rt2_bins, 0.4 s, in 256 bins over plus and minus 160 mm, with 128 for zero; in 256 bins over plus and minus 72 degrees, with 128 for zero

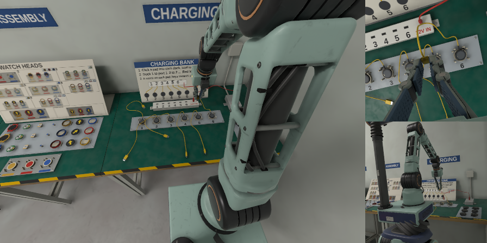R 515 -13 176, 26 1 -97, 0 -100 -1, 14. Base. Camera -7 127 651, 60 -7 -79, -11 -99 0

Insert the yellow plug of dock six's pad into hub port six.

0 185 157 101 128 97 128 254 128 128 128
